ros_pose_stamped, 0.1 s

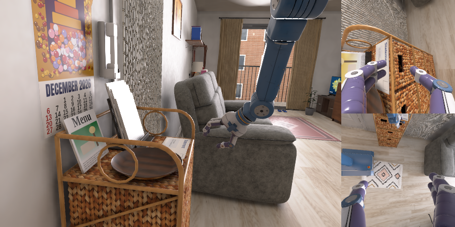R 545 -237 1361, 23 34 -91, 97 4 26, 126, tips 0 -75 146, 12 74 147, -12 74 147. L 693 389 860, 45 58 -68, -11 -72 -68, 50, tips 0 34 146, 12 -33 146, -12 -34 147. Camera -159 420 1139, 96 16 -22, 17 -99 3
right_pose: {position: {x: 0.5446, y: -0.2369, z: 1.3615}, orientation: {x: -0.660, y: -0.722, z: -0.205, w: 0.031}}
right_gripper: {position: 0.1261}
right_thumb: {thumb_x: 0.0000, thumb_y: -0.0749, thumb_z: 0.1456}
right_index: {index_x: 0.0115, index_y: 0.0736, index_z: 0.1467}
right_middle: {middle_x: -0.0115, middle_y: 0.0736, middle_z: 0.1467}
left_pose: {position: {x: 0.6934, y: 0.3894, z: 0.8599}, orientation: {x: -0.907, y: 0.133, z: -0.195, w: 0.348}}
left_gripper: {position: 0.0500}
left_thumb: {thumb_x: 0.0000, thumb_y: 0.0339, thumb_z: 0.1456}
left_index: {index_x: 0.0115, index_y: -0.0327, index_z: 0.1464}
left_middle: {middle_x: -0.0115, middle_y: -0.0337, middle_z: 0.1466}

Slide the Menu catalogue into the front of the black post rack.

right_pose: {position: {x: 0.5452, y: -0.2367, z: 1.3634}, orientation: {x: -0.660, y: -0.722, z: -0.205, w: 0.032}}
left_pose: {position: {x: 0.6936, y: 0.3893, z: 0.8594}, orientation: {x: -0.907, y: 0.134, z: -0.195, w: 0.348}}
left_gripper: {position: 0.0507}
left_thumb: {thumb_x: 0.0000, thumb_y: 0.0341, thumb_z: 0.1456}
left_index: {index_x: 0.0115, index_y: -0.0330, index_z: 0.1465}
left_middle: {middle_x: -0.0115, middle_y: -0.0339, middle_z: 0.1468}
